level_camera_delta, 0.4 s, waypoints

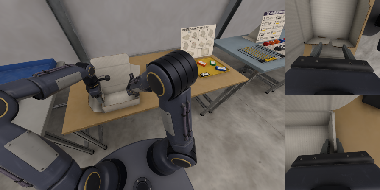R -50 568 473, -2 86 52, 94 -16 30, 21. L -280 513 380, 0 100 0, 29 0 -96, 68. Base. Head -18 52. Camera 598, 0 79 62, 100 0 0

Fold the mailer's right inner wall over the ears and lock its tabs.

R502500502501501499495 L500511498500500500501 B500500500
